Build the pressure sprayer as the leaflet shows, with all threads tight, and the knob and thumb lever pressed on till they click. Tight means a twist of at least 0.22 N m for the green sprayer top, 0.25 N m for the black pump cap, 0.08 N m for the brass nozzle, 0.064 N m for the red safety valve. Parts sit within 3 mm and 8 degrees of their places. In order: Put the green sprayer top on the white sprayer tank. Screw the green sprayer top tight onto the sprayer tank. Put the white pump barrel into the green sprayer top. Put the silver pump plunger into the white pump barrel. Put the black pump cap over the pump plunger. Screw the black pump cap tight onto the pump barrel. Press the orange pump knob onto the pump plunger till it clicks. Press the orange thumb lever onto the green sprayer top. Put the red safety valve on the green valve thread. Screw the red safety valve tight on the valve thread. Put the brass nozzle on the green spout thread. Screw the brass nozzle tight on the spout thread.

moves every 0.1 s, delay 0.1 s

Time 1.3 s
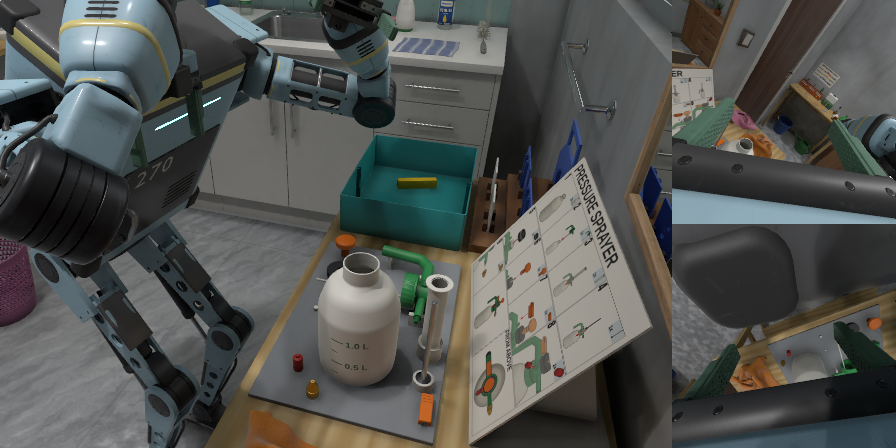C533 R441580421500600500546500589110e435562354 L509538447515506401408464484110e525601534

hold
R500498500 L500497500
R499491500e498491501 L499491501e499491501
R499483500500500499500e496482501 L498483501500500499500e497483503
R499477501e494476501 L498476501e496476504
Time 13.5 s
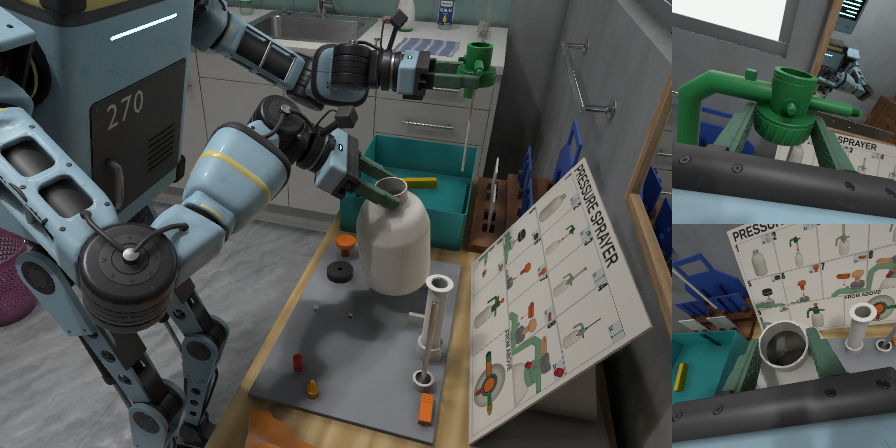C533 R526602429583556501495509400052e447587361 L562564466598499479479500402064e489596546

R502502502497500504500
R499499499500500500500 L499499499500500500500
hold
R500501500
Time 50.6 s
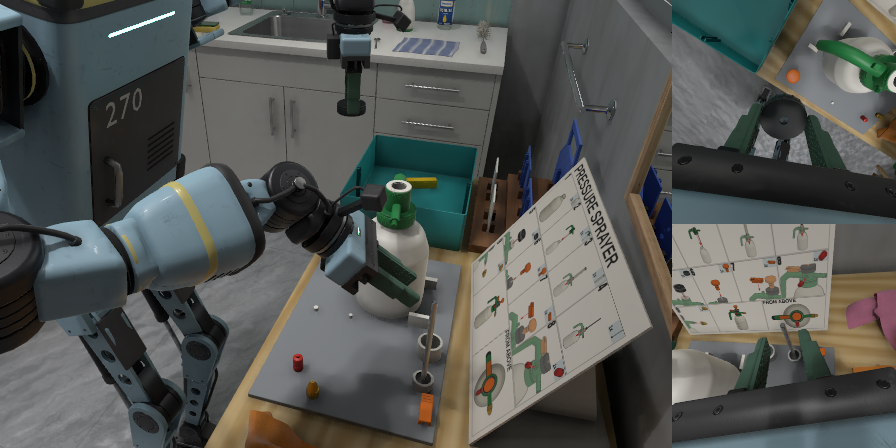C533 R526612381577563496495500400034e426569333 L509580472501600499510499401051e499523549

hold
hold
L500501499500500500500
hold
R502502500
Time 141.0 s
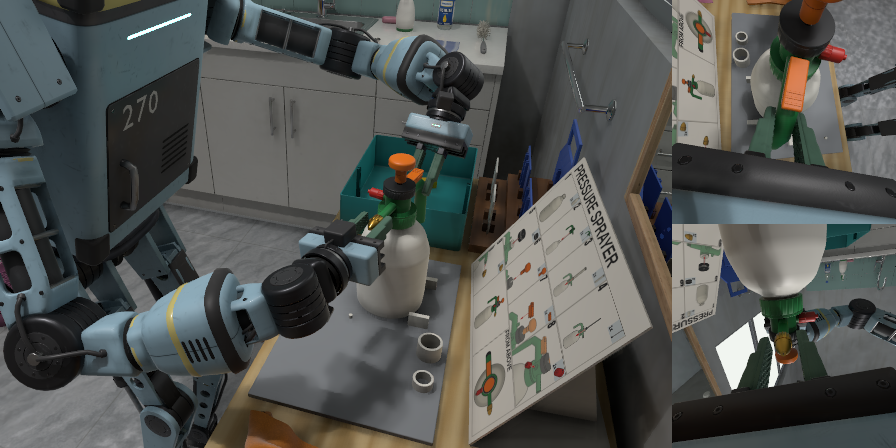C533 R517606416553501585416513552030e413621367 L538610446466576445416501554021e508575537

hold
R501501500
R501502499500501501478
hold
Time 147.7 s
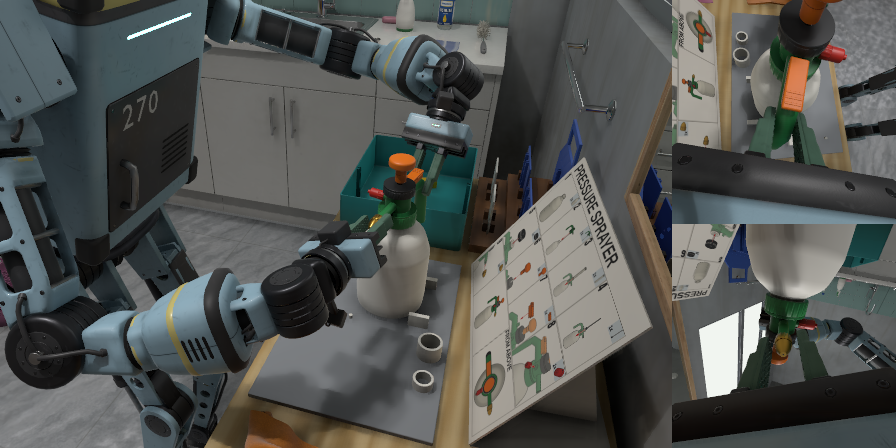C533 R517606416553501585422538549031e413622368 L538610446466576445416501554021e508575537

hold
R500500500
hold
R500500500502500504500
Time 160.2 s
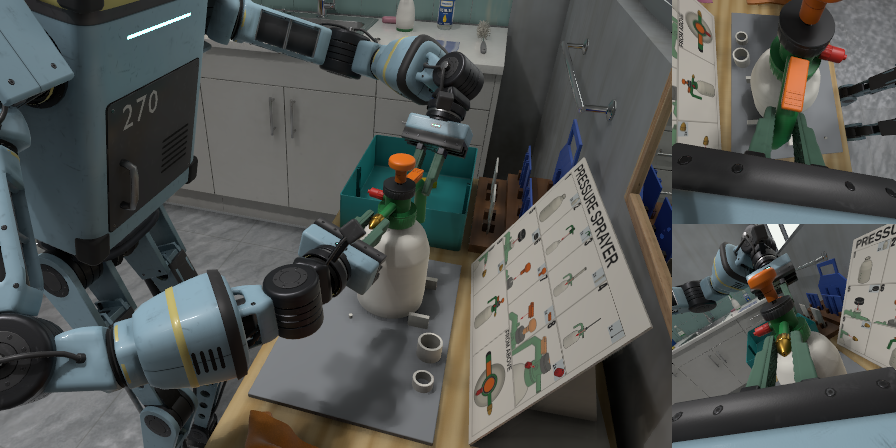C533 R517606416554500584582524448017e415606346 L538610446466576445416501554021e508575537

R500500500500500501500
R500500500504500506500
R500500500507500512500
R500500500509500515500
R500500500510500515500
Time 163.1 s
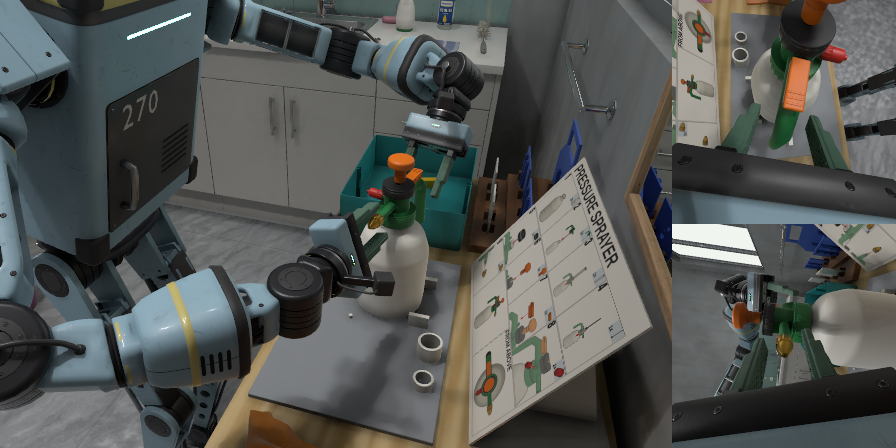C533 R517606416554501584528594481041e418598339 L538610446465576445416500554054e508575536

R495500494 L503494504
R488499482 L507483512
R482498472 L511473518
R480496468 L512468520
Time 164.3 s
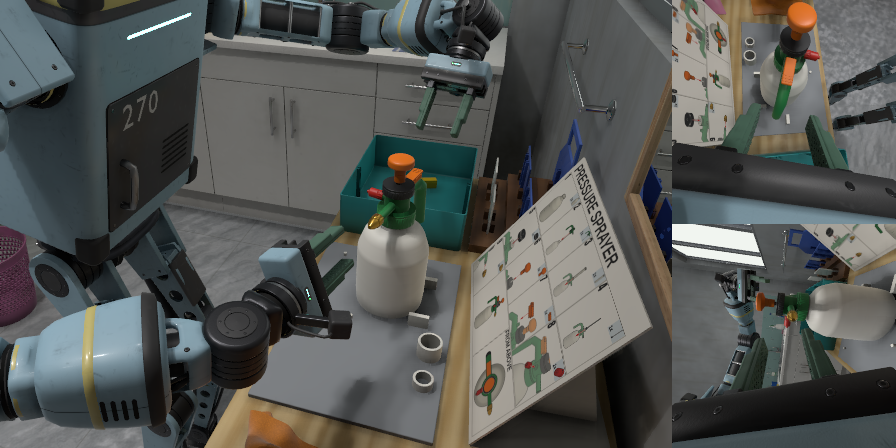C533 R503602394553501585528594481041e400590330 L546588460465576445416500554054e510564542

hold
hold
hold
hold
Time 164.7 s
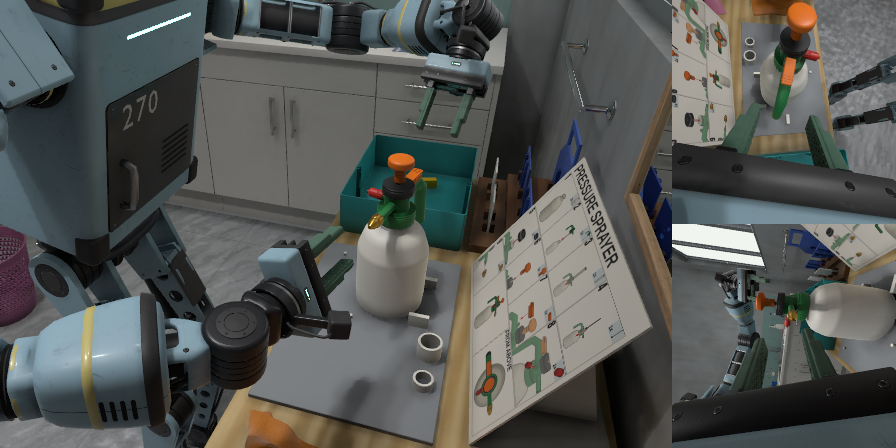C533 R503602394553501585528594481041e399590330 L546588460465576445416501554054e510564542

hold
hold
hold
hold
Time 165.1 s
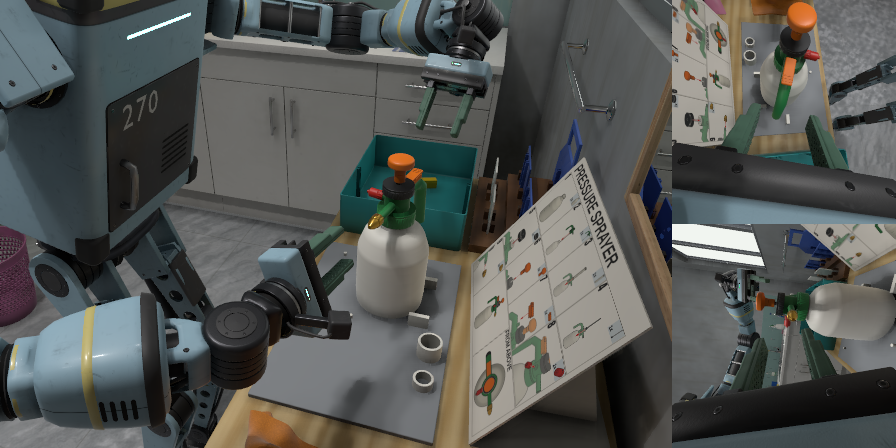C533 R503602394553501585528594481041e400590330 L546588460465576445416501554054e510564542

hold
hold
hold
hold
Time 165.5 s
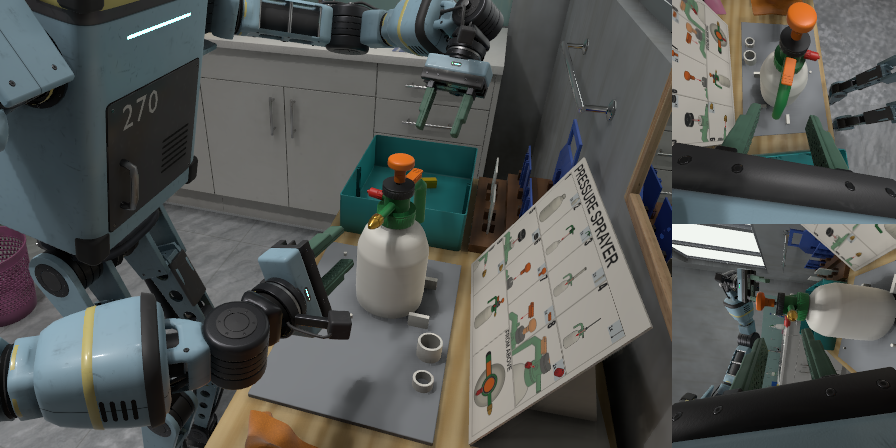C533 R503602394553501585528594481041e400590330 L546588460465576445416501554054e510564542

done
